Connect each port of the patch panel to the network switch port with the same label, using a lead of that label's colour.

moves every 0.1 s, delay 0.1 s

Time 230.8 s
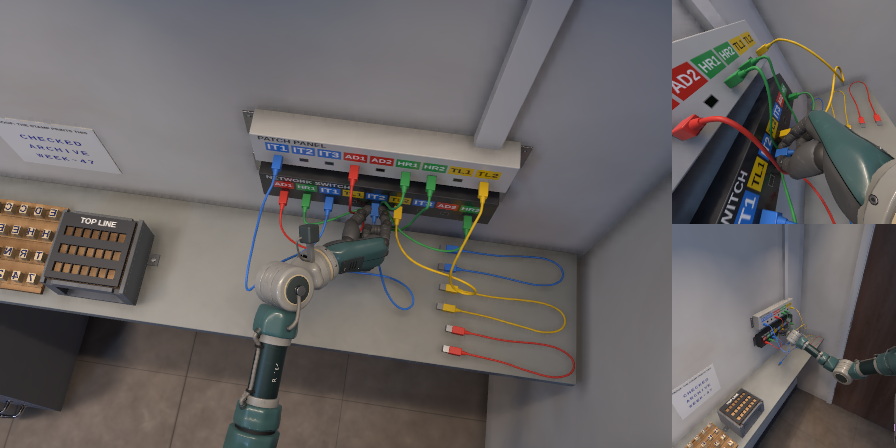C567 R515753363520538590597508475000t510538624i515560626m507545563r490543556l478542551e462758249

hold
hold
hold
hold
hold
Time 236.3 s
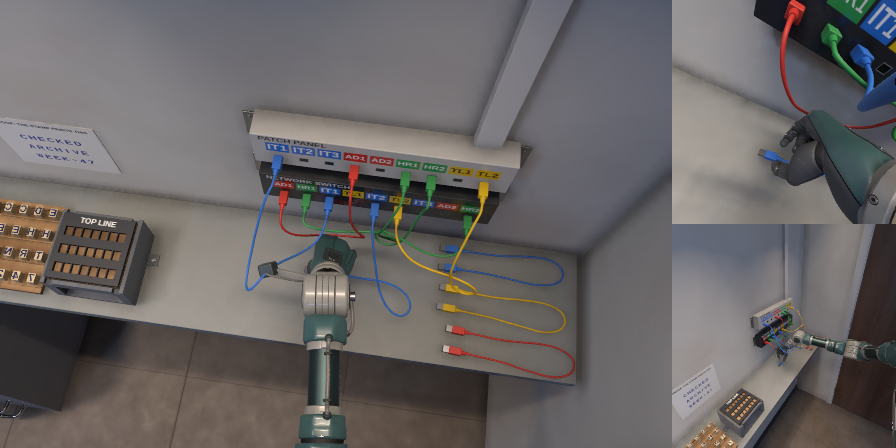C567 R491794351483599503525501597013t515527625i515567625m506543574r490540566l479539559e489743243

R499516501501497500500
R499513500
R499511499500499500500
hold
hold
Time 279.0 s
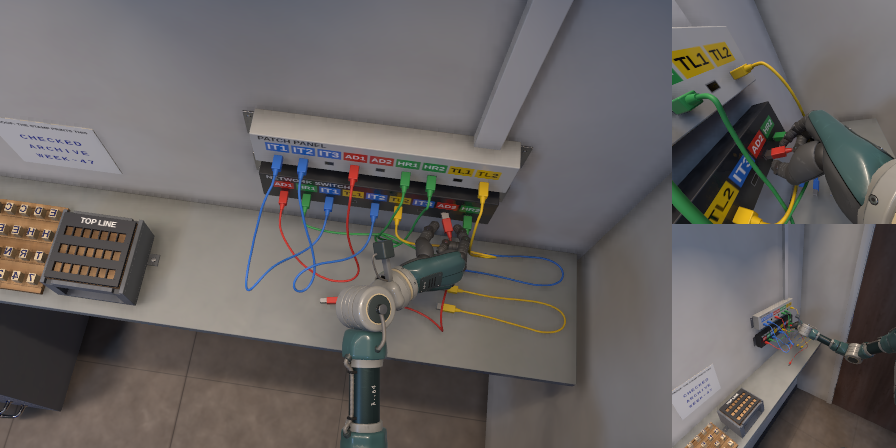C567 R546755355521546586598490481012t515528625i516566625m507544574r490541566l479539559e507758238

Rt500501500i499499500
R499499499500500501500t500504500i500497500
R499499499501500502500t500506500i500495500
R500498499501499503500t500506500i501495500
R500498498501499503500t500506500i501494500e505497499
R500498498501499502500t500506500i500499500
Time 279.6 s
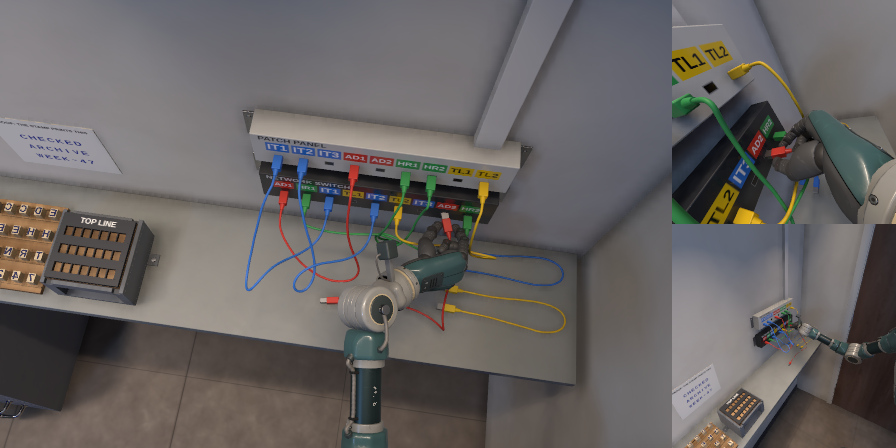C567 R547755355518546587598494482004t515533625i516561626m507544574r490541566l479539559e508758238

R500498499t500506498i500494498
Rt501512496i501487496m500499498r500500498l500500498
Rt502517494i503482494m500500497r500500497l501500497
R499499499m500500497
R498499499500501501500m500500497r500500497l501501497
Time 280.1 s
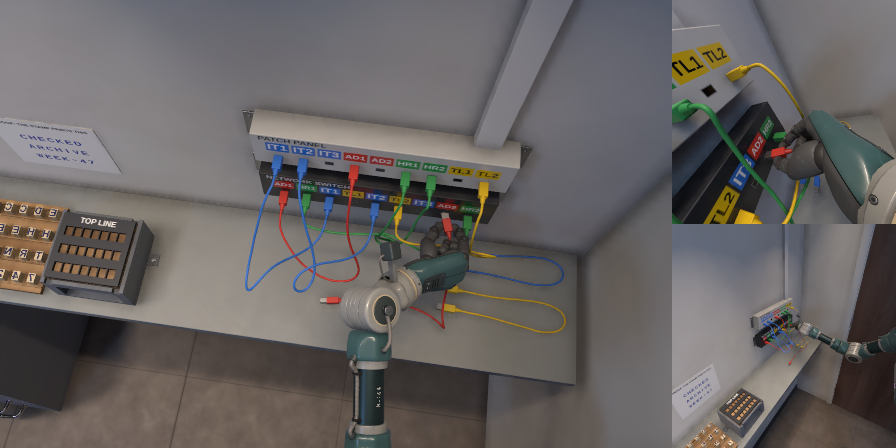C567 R547755355518546587598495483002t514534625i516559626m507544571r490541563l479539557e509758238

R496498499501502502500m500500497r500500497
R495498499501502503500m500500497l500500498
R495497500501501503500m500500497r500500497l500500498
R495497500501501503500
R495498500501501502500m500500497r500501497l500501498
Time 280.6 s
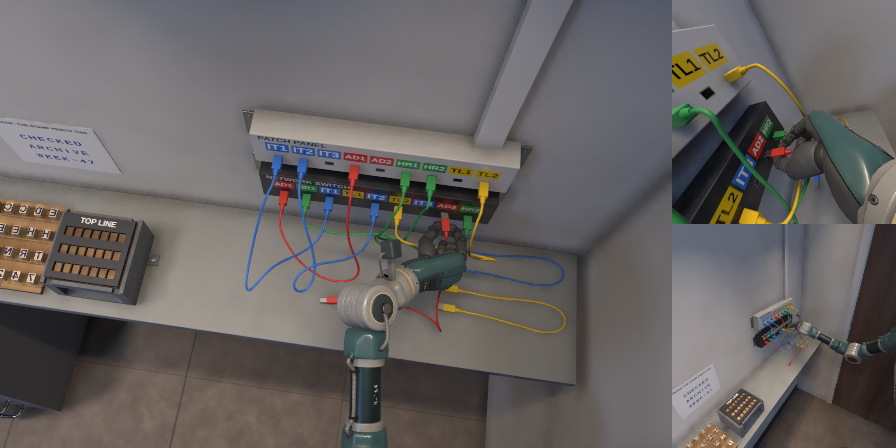C567 R546755355518546587598500480002t515535625i516559625m507544567r491540559l479540553e507758239

R496498500500501501500
Rm500500497r499501498l500501498
hold
hold
R497498501t502519493i503482493m500501499r500501499l500501500
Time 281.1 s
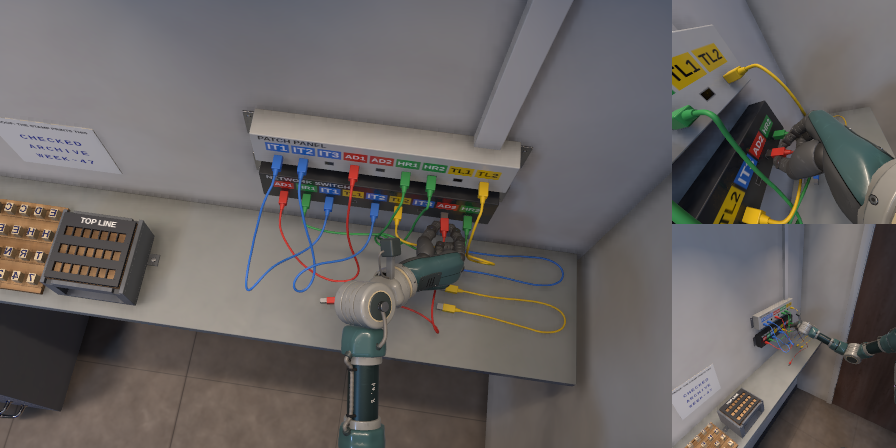C567 R545754355518546587598501479001t515535625i516559625m507544563r490542557l478541551e506758240

hold
R497499501r500501499
R498499501
R498499502
R498498502
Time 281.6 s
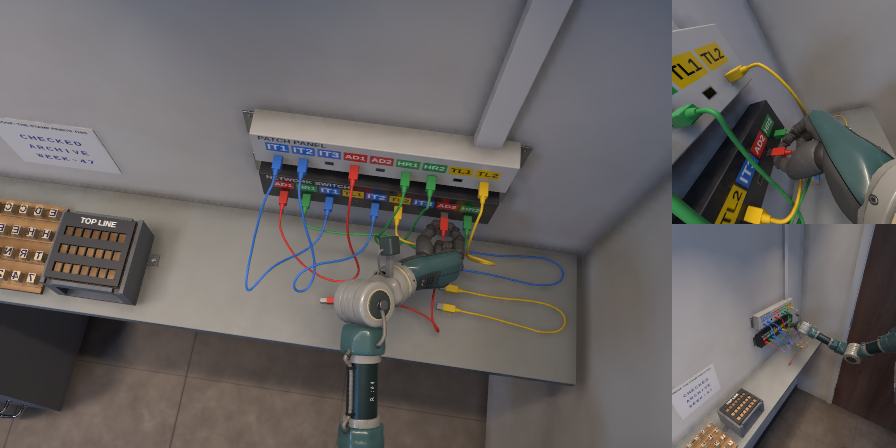C567 R545754356518546587598501479001t515536625i516559626m507545563r490543556l478542551e506758240

R498498502
R498499503
hold
R498499502
hold
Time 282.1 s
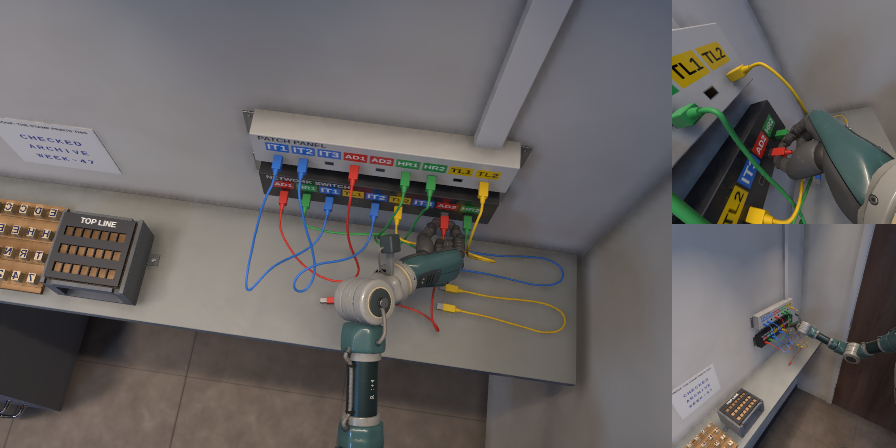C567 R545754356519546587598501479001t515536625i516559625m507545563r490543556l478542551e506757241

hold
R498500503505501499500t503526489i504475489
R498502505509503499500t504528488i505473488
R497502506508502499500
R498500508t504527488
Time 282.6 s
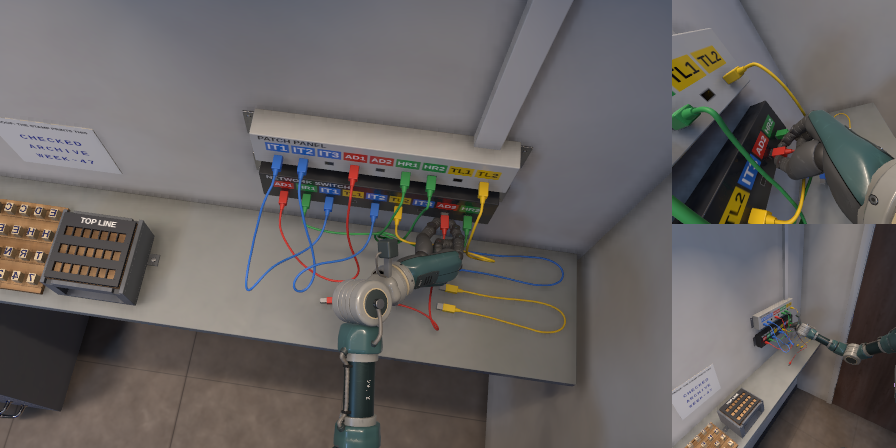C567 R545755357522539590597502476001t514537624i516559626m507545563r490543556l478542551e504758241

R499500509
R499500509
R500500509
R500500510
hold
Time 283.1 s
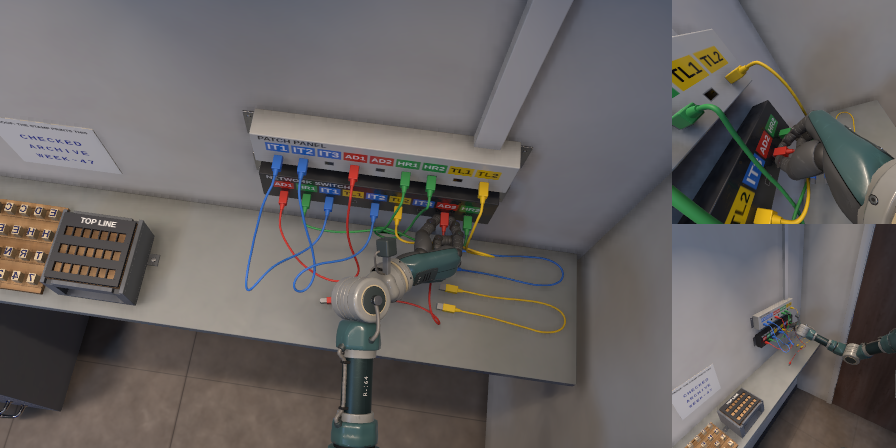C567 R545754359522538590597502476000t512537624i516559626m507545563r490543556l478542551e503757243

R500501508
hold
hold
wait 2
R499500503t506523491i505475489m500500501r500500501
R499499500t504511496i502486495m500498503r500499504l500500502
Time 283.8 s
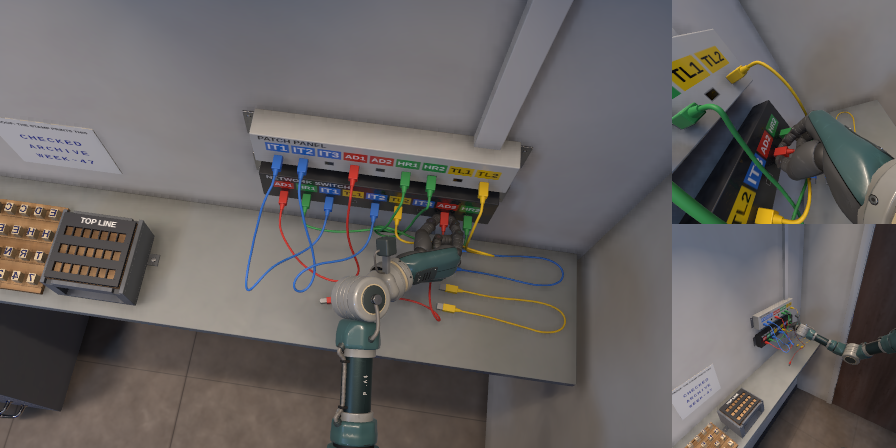C567 R545754359522538590597502476000t512538624i516560626m507545563r490543556l478542551e503757242

R499499500t503497500i500500499m499498509r500498508l501497505
R498499499t502492501i499504500m499499506r500499506l501497507
R497497493t503492501i500505500m500500504r500499504
R496494484t503492501m500500503r500500504l500500504e507506487
R496494470500498499500t501497500i500502499m500500503r500500504l500500502e512511474
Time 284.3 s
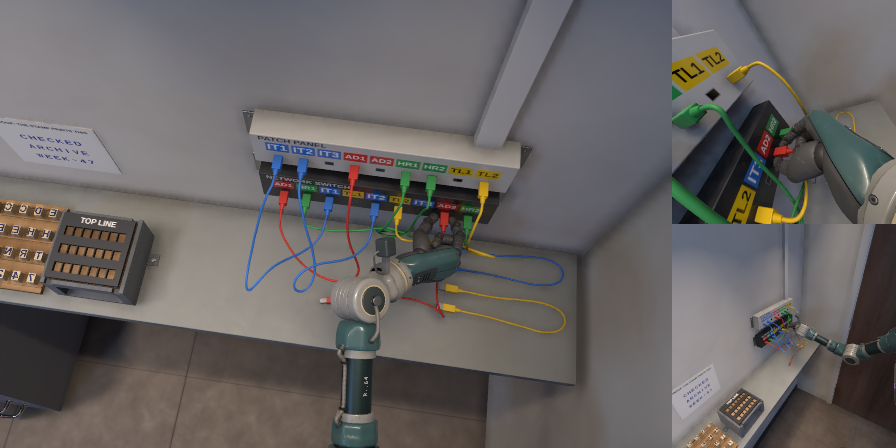C567 R544754357521538590597502476009t515530625i515565626m506543570r490541563l479539558e504759239

R495494457499496499500t499500500i500500499r500500503e515515462
R494496449499494499500t499501500m500500502r500500501e518515452
R493497445499492499500m500500502e521512445
R493498444498491498500t500501500i500499501r500500499e521508441
R493498444498491498500e521502439
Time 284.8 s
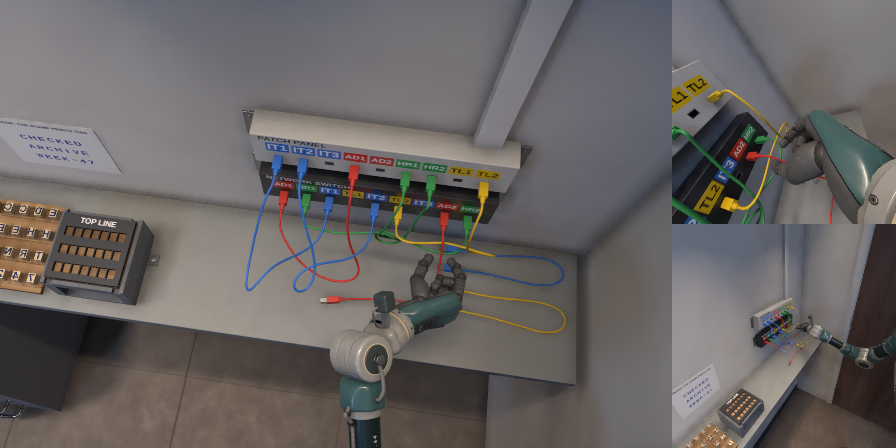C567 R542752333513539591599500486010t515529625i516565625m506543574r490540567l478539560e514766213

R492499444498491498500e521496437
R491499446497490499500e521489437
R490502458494487501500e523482447
R489505473491486502500e526476462
R489507489489485503500
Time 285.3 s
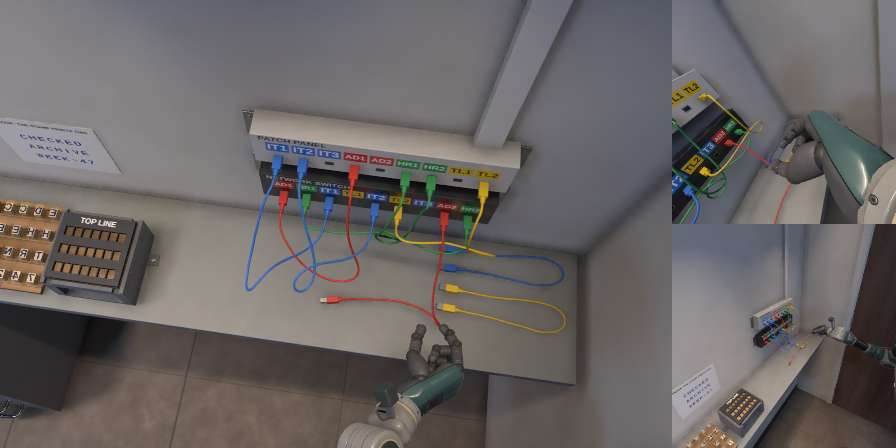C567 R537753307495546589600500506009t515529625i516564626m506543574r490540566l478539560e525760185

R490508501488485504500
R490509506487486504500
R489509507487486503500
R489509506487485502500
R488509506488484502500
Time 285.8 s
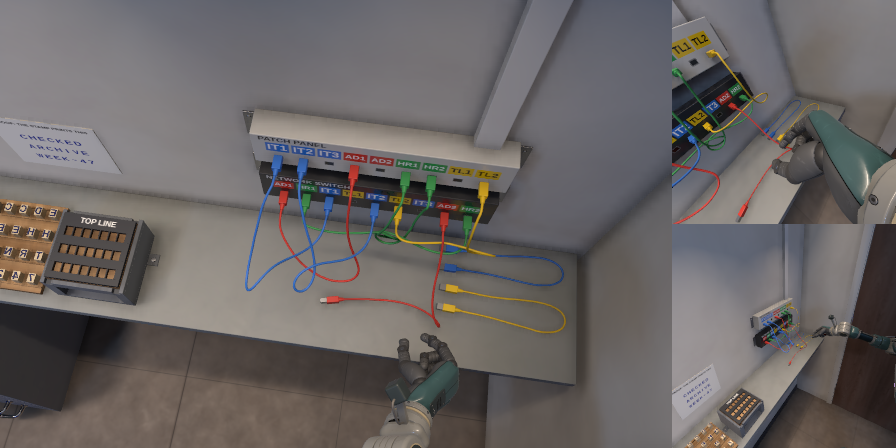C567 R530758307470563571595510531009t515529625i516564626m506543574r490540566l478539560e538746187

R488510507489484501500
R488510507489484500500
R487511507490484500500
R487511508491483499500
R486512508492482498500
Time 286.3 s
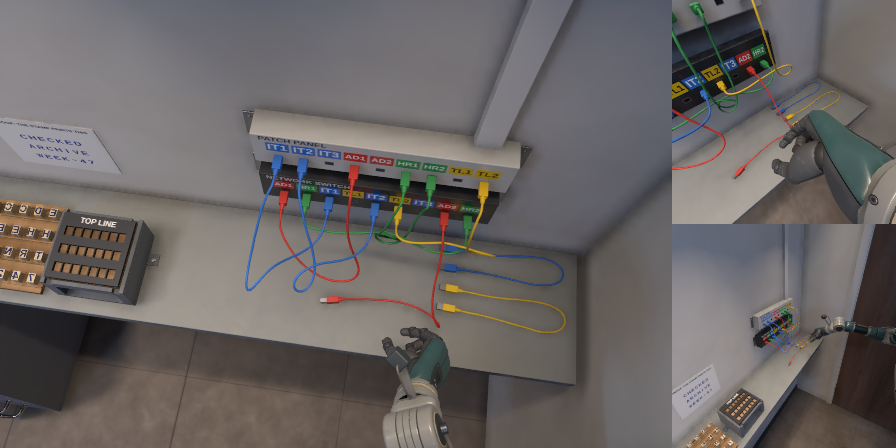C567 R524765310452575545582520554009t515529625i516564626m506543574r490540566l478539560e544738195

R486512508494482498500
R485513508496482498500
R484513507497481498500
R483514507499481498500
R484514508502481498500
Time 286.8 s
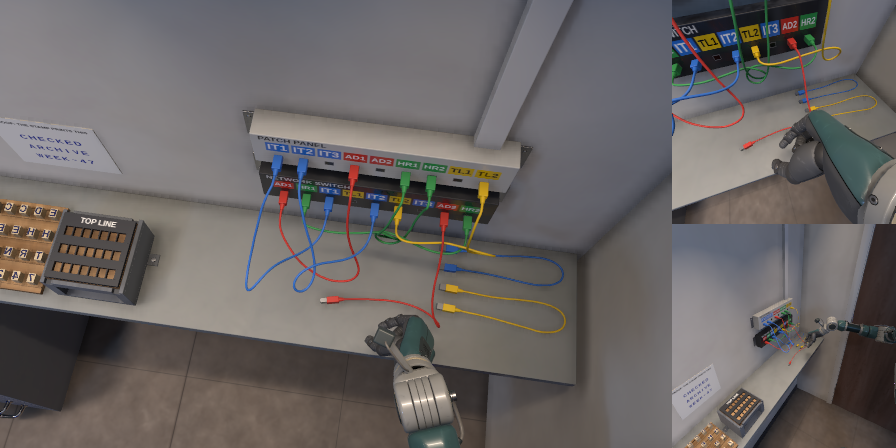C567 R516772314443580520559523577009t515529625i516564626m506543574r490540566l479539560e543739204

R484515509504481499500
R485514509505482500500
R487514511506482501500
R489515514508482502500
R491516518509483504500
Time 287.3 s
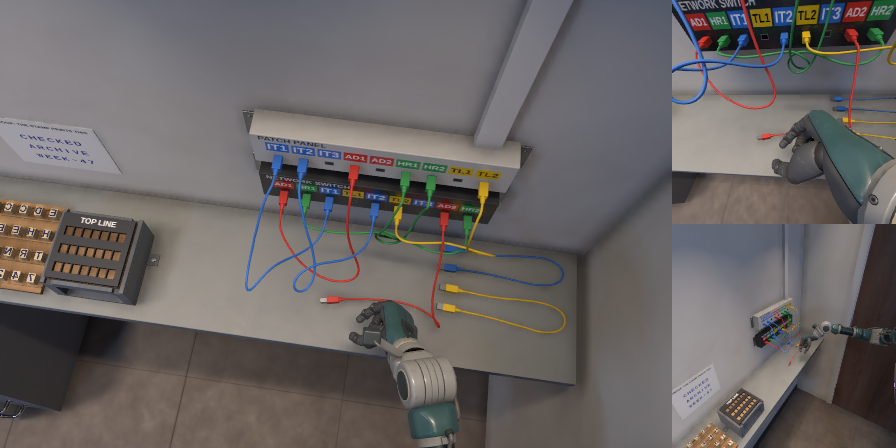C567 R508780319438579506529516594009t515529625i516564626m506543574r490540566l479539560e538744211

R494516523509484504500
R500516529509485505500
R503515531509487507500
R501509520507492505500
hold
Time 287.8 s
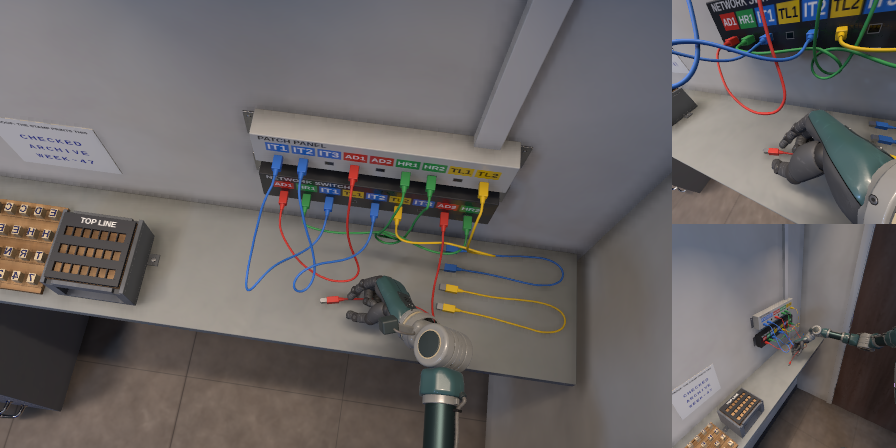C567 R507788333429570500502502600009t515529625i516564626m506543574r490540566l479539560e526750229

R500499498
hold
R499501499t500498500i500502500
R494508502500498499500t500497500i500503500
R489515505500496499500i499503500
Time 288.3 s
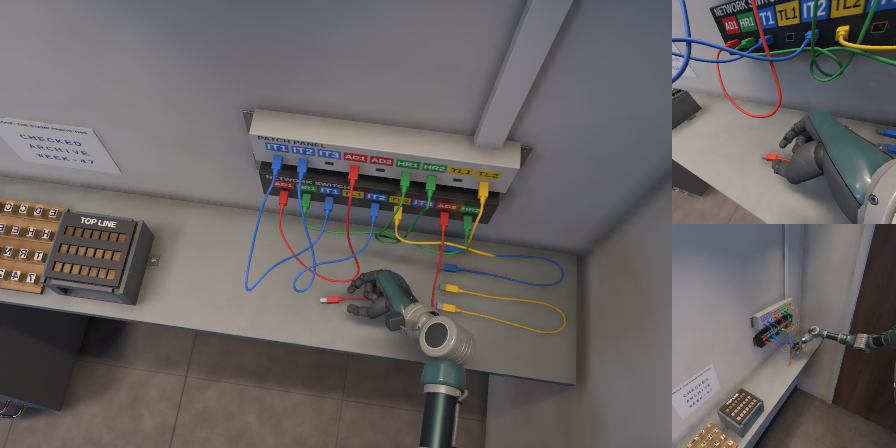C567 R507789334429570500501500600011t515528625i516565626m506543574r490540566l479539560e525750230

R487518506500496500500
R487518505500496500500
R489517504500496499500
R491516503500497499500
R494513501500498500500
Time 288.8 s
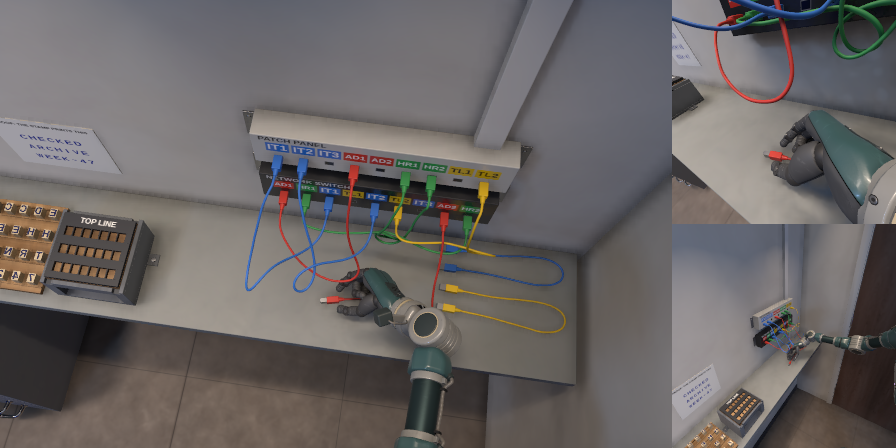C567 R501799337430571495493500600014t515526625i515567626m506543574r490540566l479539560e518751238

R496511499
R498505499
R499502498500500499500
hold
hold
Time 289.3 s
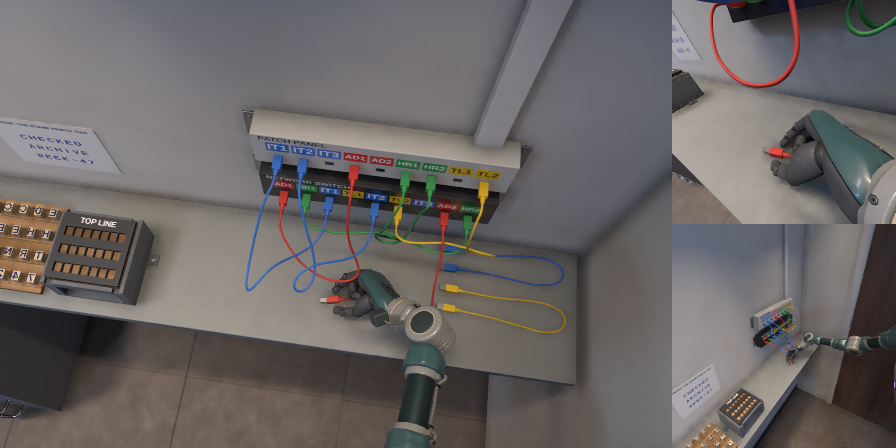C567 R501802337430571494492500600013t516527625i515567626m506543574r490540566l479539560e517751239

R498503500499498500500t499506500i500494500
R497504500499496500500
Rt499506500i500493500
Rt499506500i501493500
Rt499505500i501493500
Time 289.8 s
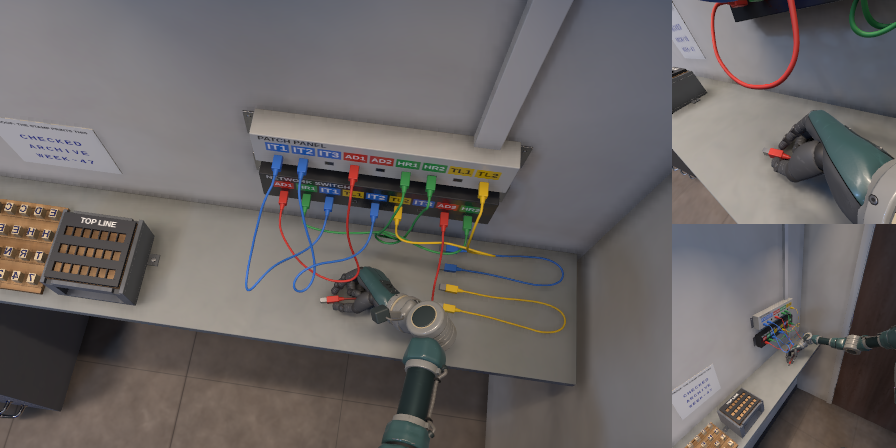C567 R500802338430570491488500599004t516533625i516560626m506543574r490540566l479539560e515749243

Rt499506499i501492499
Rt498503499i500495499
Rt499507497i501491496m500500498r500500499l500500499
Rt499511496i501487495m500500497r500500497l501500497
R498502496i502489496m500500497
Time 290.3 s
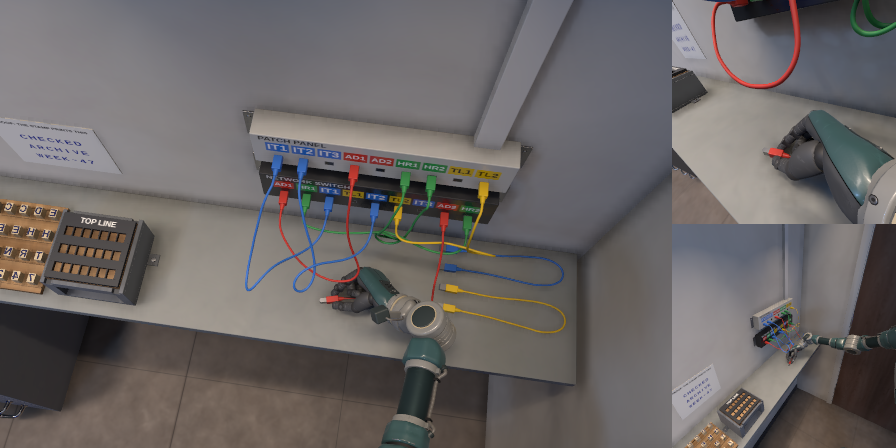C567 R500802338430570491488500599001t517534625i516557626m506543573r490540565l479539559e515749243

R498494487497502501500m500500497r500500497l501501497
R498485474496504503500t500511497m500500497r500500497l501500497
R498480460495506506500
R497480450492508508500i501489496m500500497r500500497l500500498e528507442
R497478449490509509500e528500443
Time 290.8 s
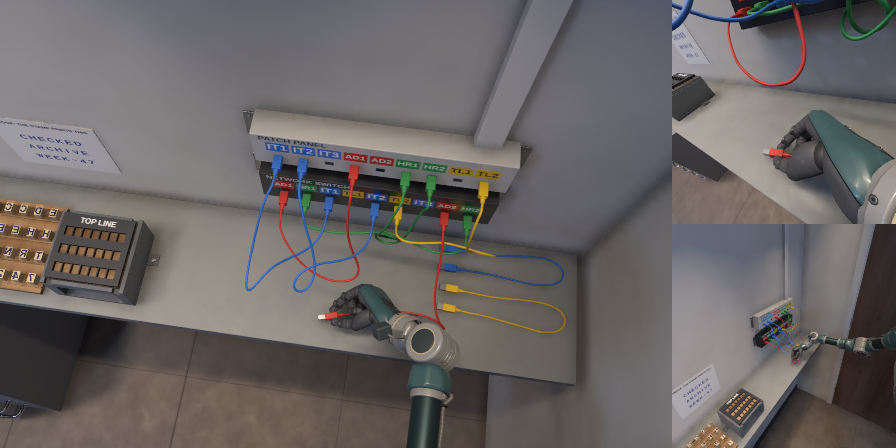C567 R499796322424564492496509600000t515535624i517557626m506543568r490540560l479539554e526754222

R498473455490510510500i501488496m500500497r500501497l500500498e525493450
R499468469490511511500e520489464
R501464482489511512500m500500497r500501498l500501498e517486477
R503461491489511512500t501510497i502490496e516484486
R505459495489511512500t500507498i501493498m500501498r499501499
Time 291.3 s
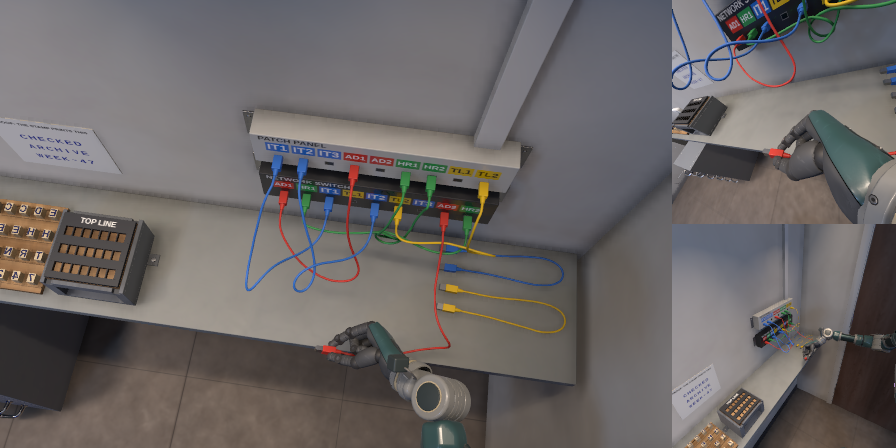C567 R500778308412547497513529595000t515535625i516557626m507544564r490541557l479540552e537748203

R505459497489511511500t500506498i501494498m500501501r499501501l500501501
R504459497489512511500m500500502r500500502l500500502
R503458497489512511500m500500503
R504458496489511511500r500500502
R504459496489511511500
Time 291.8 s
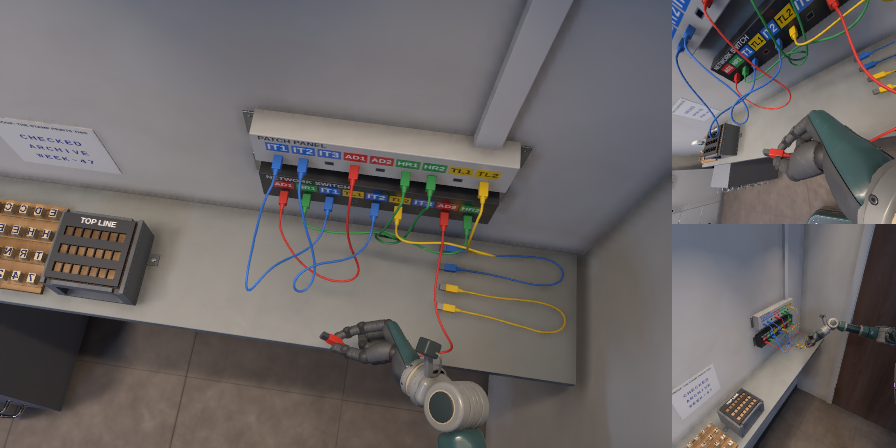C567 R502756307405530510524551583001t515534624i516557626m507544567r490542559l478541553e544737199

R503459497489512512500
R503459497489512512500
R503459497489511511500
R504463500489511511500
R504467504489512511500
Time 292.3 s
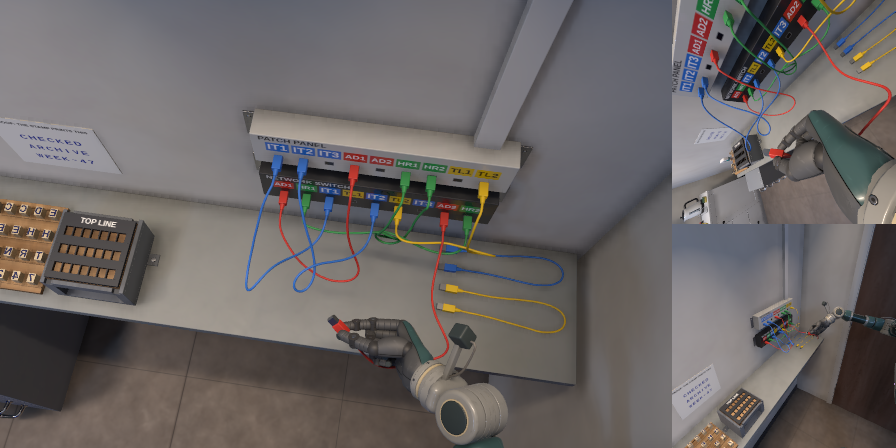C567 R505734307404513526528572564001t515534624i516557626m507544567r490542560l478540554e550726196

R504473508488512511500
R504477511489511511500
R505483515489511511500
R505487519489512511500
R505491523489512511500
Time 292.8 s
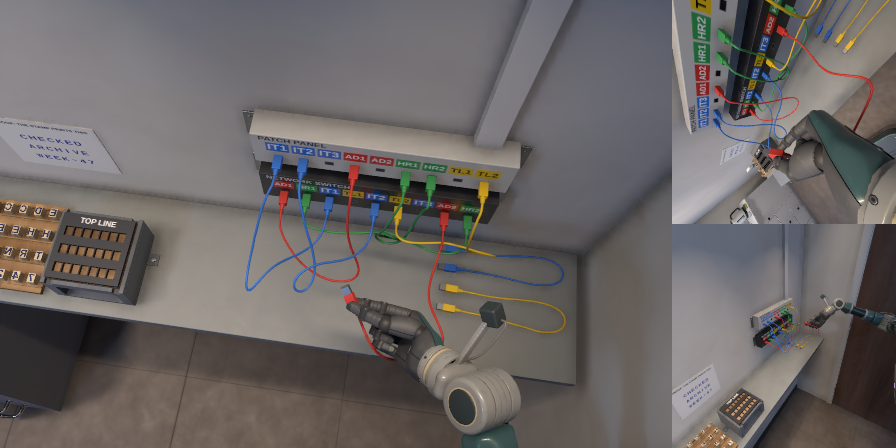C567 R508723315411502545523588541001t515534624i516557626m507544567r490542560l478540554e551723203

R504494526489512511500
R504496528489512511500
R505497530489512511500
R506499532489512511500
R505500535489511510500
